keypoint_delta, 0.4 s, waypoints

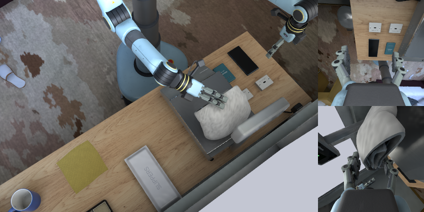R 217 1032 425, 85 45 -27, -31 85 43, 61. L 475 1031 651, 0 100 0, -82 0 -57, 104. Camera 1262, 0 93 37, 100 0 0

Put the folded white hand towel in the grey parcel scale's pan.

R488541520493534511490507515 L499499500
